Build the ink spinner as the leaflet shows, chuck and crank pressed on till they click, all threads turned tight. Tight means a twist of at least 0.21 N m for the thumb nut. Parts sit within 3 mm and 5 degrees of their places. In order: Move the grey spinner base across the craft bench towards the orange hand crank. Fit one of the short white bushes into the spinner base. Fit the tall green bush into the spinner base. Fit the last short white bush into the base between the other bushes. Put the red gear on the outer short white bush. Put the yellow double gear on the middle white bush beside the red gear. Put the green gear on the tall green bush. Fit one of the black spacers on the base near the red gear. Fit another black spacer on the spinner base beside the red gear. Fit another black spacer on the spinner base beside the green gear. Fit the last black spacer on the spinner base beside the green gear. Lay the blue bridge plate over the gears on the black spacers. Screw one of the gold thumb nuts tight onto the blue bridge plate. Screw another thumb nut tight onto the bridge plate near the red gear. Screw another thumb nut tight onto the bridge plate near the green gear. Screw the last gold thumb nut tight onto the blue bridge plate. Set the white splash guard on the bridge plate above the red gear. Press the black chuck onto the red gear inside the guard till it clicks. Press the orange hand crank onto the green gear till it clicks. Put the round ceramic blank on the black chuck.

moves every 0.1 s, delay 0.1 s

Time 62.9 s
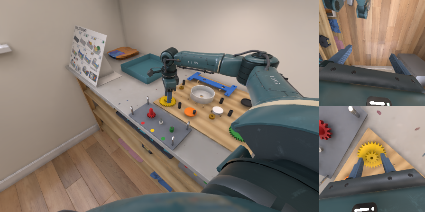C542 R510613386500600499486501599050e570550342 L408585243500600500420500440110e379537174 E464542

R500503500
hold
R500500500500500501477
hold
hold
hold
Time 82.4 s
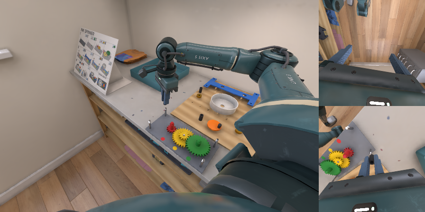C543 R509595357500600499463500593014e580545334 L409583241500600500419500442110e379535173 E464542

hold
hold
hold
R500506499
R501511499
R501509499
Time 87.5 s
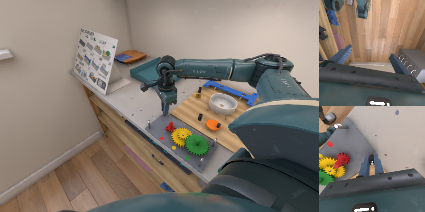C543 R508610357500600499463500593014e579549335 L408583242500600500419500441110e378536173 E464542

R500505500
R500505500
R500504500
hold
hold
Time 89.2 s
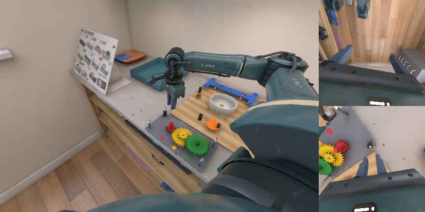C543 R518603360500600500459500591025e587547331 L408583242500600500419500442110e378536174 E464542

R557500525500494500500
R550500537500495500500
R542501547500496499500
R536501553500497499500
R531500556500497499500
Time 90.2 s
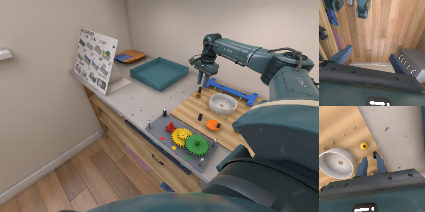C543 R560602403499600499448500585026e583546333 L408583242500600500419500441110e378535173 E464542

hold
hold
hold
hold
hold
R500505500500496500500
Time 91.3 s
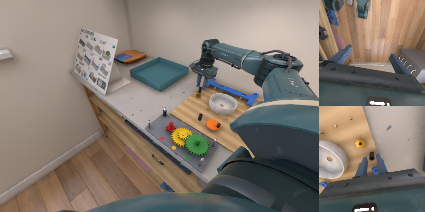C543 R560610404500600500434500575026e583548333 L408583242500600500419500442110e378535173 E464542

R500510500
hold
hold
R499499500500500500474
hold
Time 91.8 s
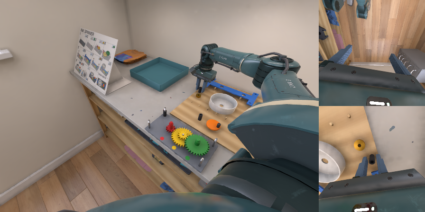C543 R560613404500600500433500575021e582549333 L408583242500600500419500441110e378535173 E464542

R500500500
hold
hold
hold
R499485500
R494470499500499500500
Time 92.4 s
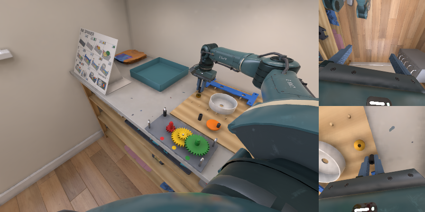C543 R560612404500600500433500575014e582549333 L408583242500600500419500441110e378535173 E464542

R479461494500496500500
R462462489500493500500
R449473485500491500500
R441486482499490500500
R437495481499489500500
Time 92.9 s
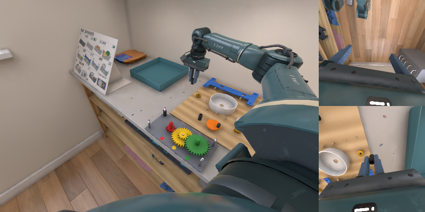C543 R543596399500600500426500567014e581545334 L408583242500600500419500441110e378535174 E464542

R437499482500489500500
R437501482500488501500
R437501481500488501500
R438500481500489500500e464498511
R437500481500489500500e461498509
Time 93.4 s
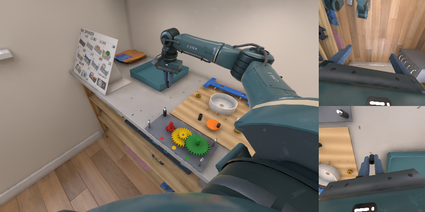C543 R506595388500600500412500548014e564545341 L408583242500600500419500441110e378535173 E464542

R438500482500489500500e457497508
R441500483500489501500e458499505
R452499486500491501500
R465500489500493500500
R481501494
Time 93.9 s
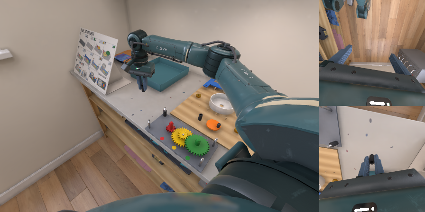C543 R481595381500600500406500534014e547544343 L408583242500600500419500441110e378535173 E464542

hold
hold
hold
hold
B499500500
B492502500
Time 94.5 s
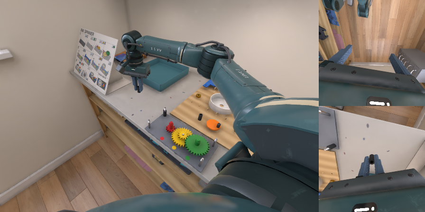C543 R477595380500600500405500532014e542544343 L408583242500600500419500442110e378535173 E464542

B479507500
B464512500
B452515500
B445517500
B443518500
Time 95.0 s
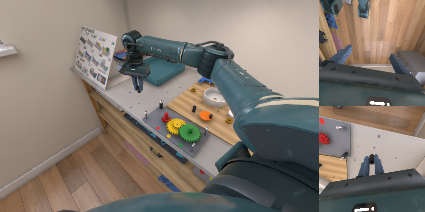C542 R474589377500600500405500531014e540538341 L407577238500600500420500441110e378530169 E464542

B446517500
B453515500
B464511500
B479507500
hold
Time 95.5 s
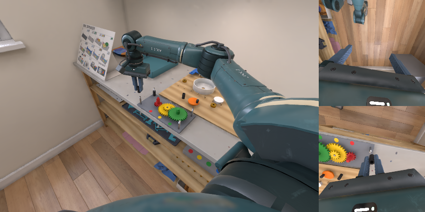C541 R476592379500600500405500531014e540541344 L407580241500600500419500441110e377532174 E464542

hold
hold
hold
hold
hold
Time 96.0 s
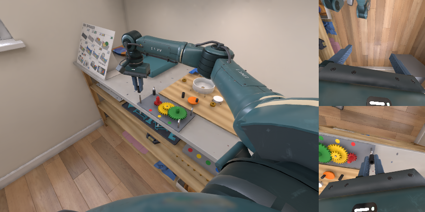C542 R476592380500600500405500531014e541541344 L406580242500600500419500441110e377532173 E464542

hold
R501506499
R502510497
R502509498
hold
R500501500
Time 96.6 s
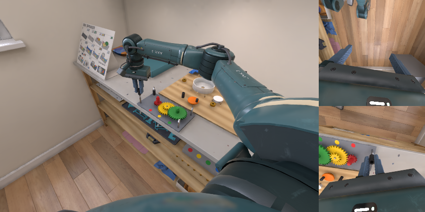C542 R476595379500600500405500531014e542543344 L406580242500600500419500441110e377532173 E464542

hold
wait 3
R500501500
R500503501
R500505501
R500506500
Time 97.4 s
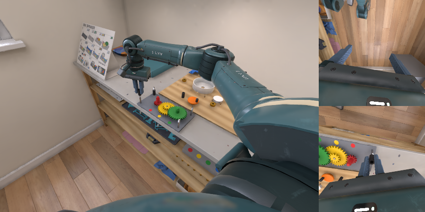C541 R476597381500600500405500530014e542544346 L408580243500600500420500440110e380533174 E464542

R500506500
R500506500
R500506500
R500506500
R500505500
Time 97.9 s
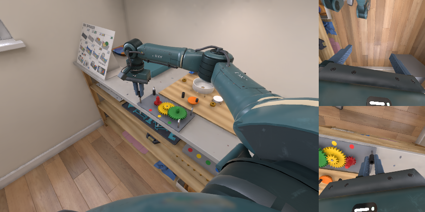C542 R476599379500600500405500532014e541544344 L406580242500600500419500441110e377532173 E464542

R500506500
R500506500
R500506500
R500500500
R500500501
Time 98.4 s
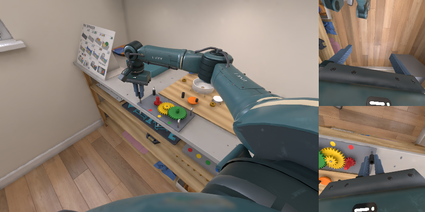C541 R476601382500600500405500530014e542546347 L408580243500600500420500440110e380533174 E464542

hold
R500500500
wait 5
R500501499
hold
hold
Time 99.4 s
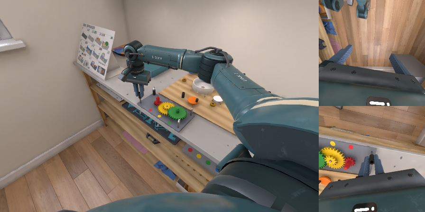C541 R476601381500600500405500530014e542546346 L408580243500600500420500440110e380533174 E464542

R501501499
R501501500499500500500
R500502500
R500503500
R500504500
R500505500
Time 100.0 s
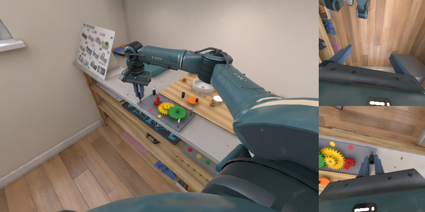C541 R476602381500600499405500530014e542546346 L408580243500600500420500440110e380533174 E464542

R500506500
R500506500
R500505500
R500505500
R500506500
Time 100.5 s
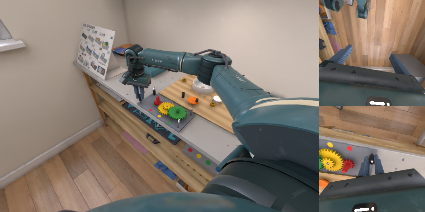C541 R476605381500600499405500530014e542547346 L408580243500600500420500440110e380533174 E464542

R500506500
R500506500
R500506500
R500506500
R500505500
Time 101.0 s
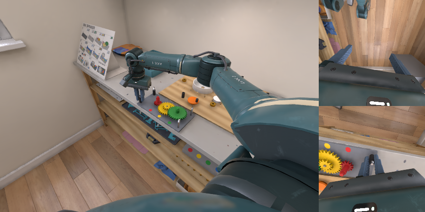C541 R476608381500600499405500530014e542549346 L408580243500600500420500440110e380533174 E464542

R500505500
R500504500
hold
hold
R500500500500500500510
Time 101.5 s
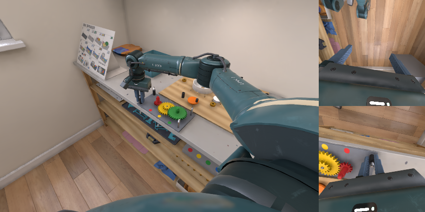C541 R476610381500600499405500530014e541550346 L408580243500600500420500440110e380533174 E464542

R500500500500500500508
hold
R500500500
hold
hold
R500486500
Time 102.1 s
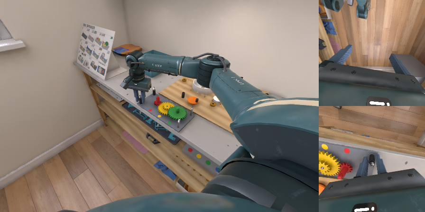C541 R476610381500600499405500530022e542550346 L408580243500600500420500440110e380533174 E464542

R501470500500501500500
R504453502500503500500
R510445504500506500503
R521445508500514500500
R533453511500521500500
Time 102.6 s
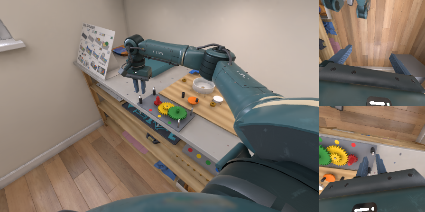C541 R479590383500600500407500536025e545540346 L408580243500600500420500440110e380533174 E464542

R547471516500529500500
R556488518500535500500
R561498517500539500500
R562501514500539500500
R562504510500538500500
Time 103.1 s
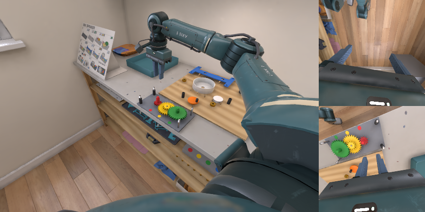C542 R506579389500600500444500583025e564537341 L406580242500600500419500441110e377532173 E464542

R560509507500537500500
R549525505500531500500
R536541504500523500500
R521545502500513499500
R509536501
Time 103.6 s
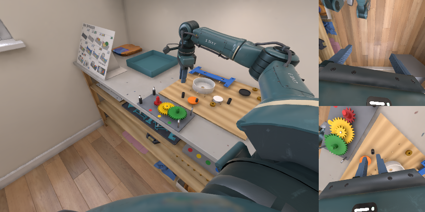C541 R531592394499600500494500600025e580543338 L408580243500600500420500440110e380533174 E464542

R502521500500501500500
R500508500
hold
hold
hold
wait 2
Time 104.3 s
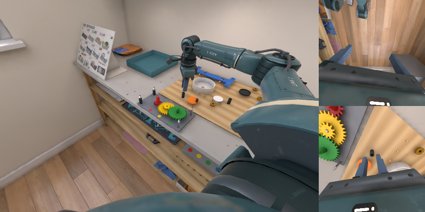C541 R532599394500600500496500600025e581544337 L408580243500600500420500440110e380533174 E464542

R500514500
R500526500
R501528500e498505501
R500521500e498503501
R500512500e499500501
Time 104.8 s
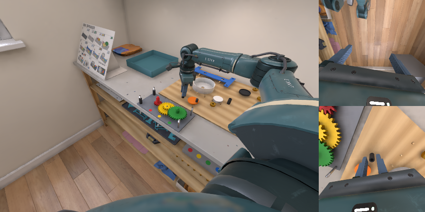C542 R532608392500600500498500600025e579546334 L406580242500600500419500441110e377532173 E464542

hold
hold
R500499499500500500474
hold
hold
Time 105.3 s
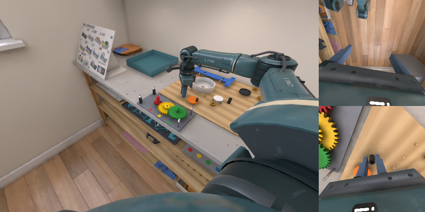C542 R534611393500600500498500600018e581547335 L408581243500600500419500441110e379534175 E464542

hold
hold
hold
R500487499500501500500
R499473495500504500500
R495463481500513500500
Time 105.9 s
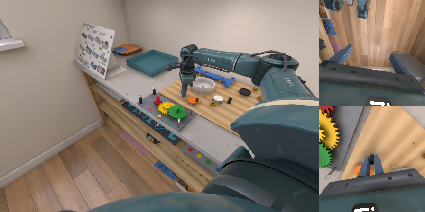C543 R527605391500600500498500600014e577545335 L405581238500600500421500439110e377534169 E464542

R492465465500523500500
R489475451500532500500
R488486443499537500500
R487495440499540500500
R486499440499541500500
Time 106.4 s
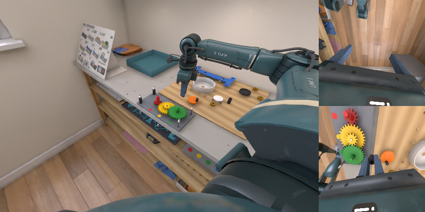C542 R529594370500600500547500588014e591543330 L408581243500600500419500441110e379534175 E464542

R486501439499540500500
R487501442499538501500
R490504453499531501500
R493507466499523500500
R496506482499513500500
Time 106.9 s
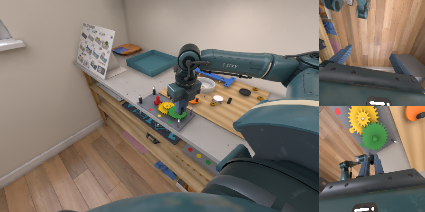C542 R523596341500600500592500539014e596543325 L408581243500600500419500441110e379534175 E464542

R498503493
hold
R500501500
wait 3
R500501501
R499503501
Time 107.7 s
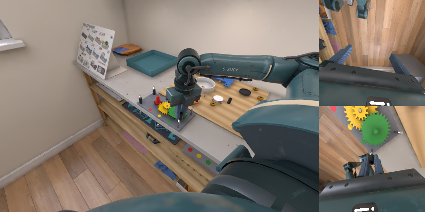C542 R522596339500600499593500536014e596543325 L408581243500600500419500441110e379534174 E464542

R499505501
R500505500
R500506500
R500506500
R500506500
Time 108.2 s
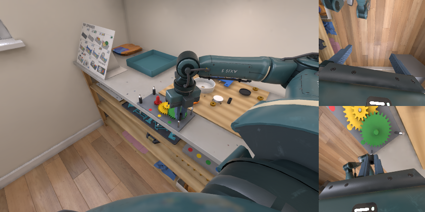C542 R522599340500600499593500536014e596544325 L408581243500600500419500441110e379534174 E464542

R500505500
R500505500
R500506500
R500506500
R500506500
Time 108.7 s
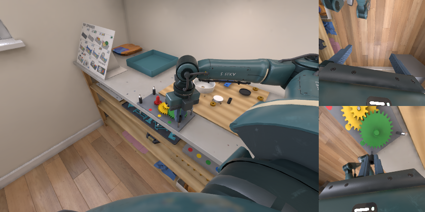C542 R522602340500600499593500536014e596544325 L408581243500600500419500441110e379534175 E464542

R500506500
R500506500
R500505500
R500506500
R500506500
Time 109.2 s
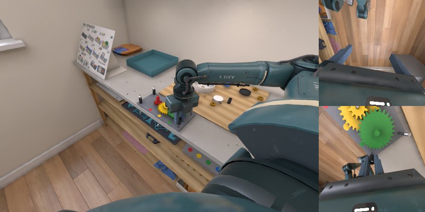C543 R516605338500600499592500538014e590545326 L405581238500600500421500439110e377534169 E464542

R500506500
R500505500
R500505500
R500506500
R500506500
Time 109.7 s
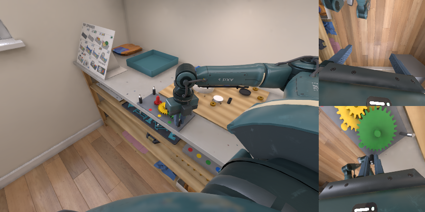C542 R522608340500600499593500536014e595545326 L408581243500600500419500441110e379534174 E464542

R500506500
R500506500
R500504500
R500502500
Re499496501
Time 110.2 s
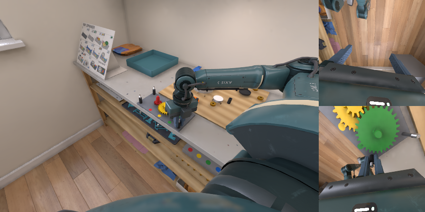C542 R522610340500600499593500536014e595546326 L408581243500600500419500441110e379534175 E464542

hold
hold
hold
R500500500
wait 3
R500500500500500500510
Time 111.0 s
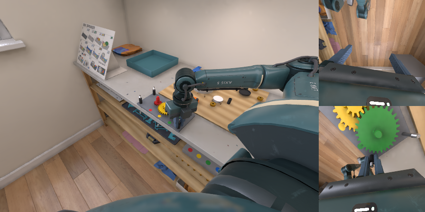C541 R521610341500600499593500537014e594544329 L408580243500600500420500440110e380533174 E464542

R500500500500500500509
hold
hold
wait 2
R500486500
R502470500500499500500
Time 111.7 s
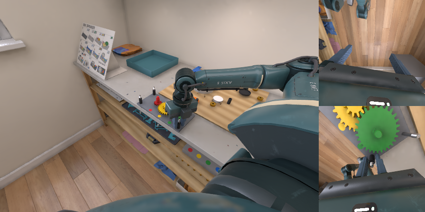C541 R521609341500600499593500537023e594544328 L408580243500600500420500440110e380533174 E464542

R507454501500495500500
R516447501500491500503
R532454502500482500500
R547468504499474500500
R557484511499470500500
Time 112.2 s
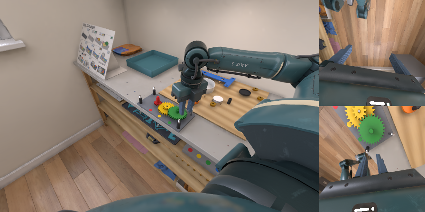C541 R528588342500600500587500550026e600540323 L408580243500600500420500440110e380533174 E464542

R559495520500470499500
R558500528500473499500
R555501534500476500500e513502480
R552501538500479500500
R550501541501481499500
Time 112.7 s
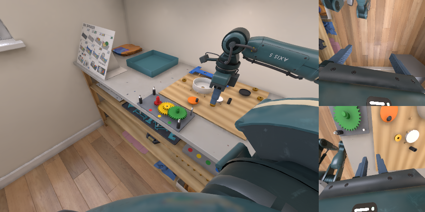C541 R557584354499600499553501585026e613539305 L408580243500600500420500440110e380533174 E464542

R549502543501482499500
R547505543500483500500
R544515541500484499500
R538526536501486499500
R526533525501490499500
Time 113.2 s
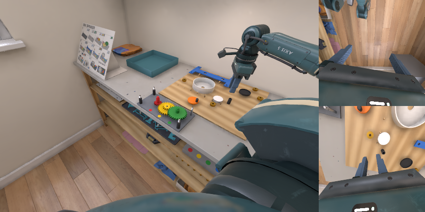C541 R584588377499600499521501598026e611539309 L408580243500600500420500440110e380533174 E464542

R514533513501495499500
R504521505
R500509502501499500500
hold
hold
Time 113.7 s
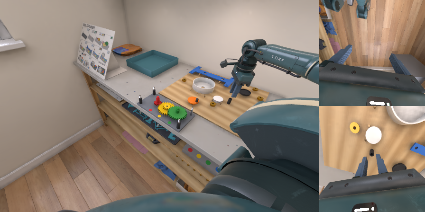C542 R589598379500600500516500599026e609539307 L406580242500600500419500441110e377532173 E464542

hold
hold
hold
R500513500
R500526499
R500528500
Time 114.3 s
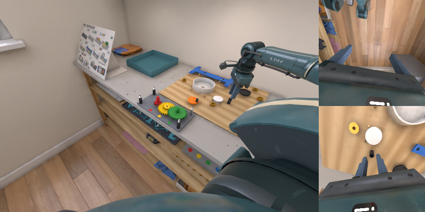C541 R589603382500600500514500599026e610539311 L408580243500600500420500440110e380533174 E464542

R500521500
R500511500
R500504500
hold
R499500500500500500474
hold
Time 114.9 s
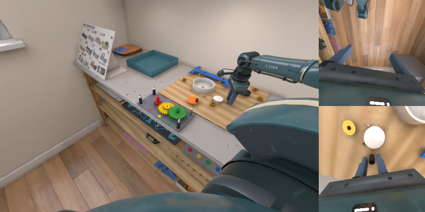C541 R589610382500600500514500599026e609540312 L408580243500600500420500440110e380533174 E464542

hold
hold
hold
hold
R499486499
